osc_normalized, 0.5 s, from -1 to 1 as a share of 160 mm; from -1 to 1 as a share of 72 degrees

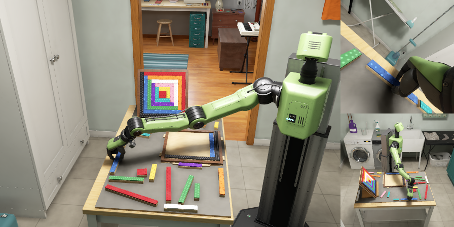R 527 -695 30, -16 -7 -98, 45 -89 -1, 7, tips 15 32 124, 15 63 125, 6 44 68, -10 40 60. Base. Camera 1460 182 946, -75 -47 -47, -53 85 0

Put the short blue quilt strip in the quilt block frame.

[0.001, 0.003, 0.134, 0.000, 0.000, 0.000, 1.00, 0.000, 0.000, 0.000, 0.000, 0.000, 0.000, 0.001, 0.001, -0.027, 0.000, 0.011, -0.020, 0.000, 0.000, 0.000]
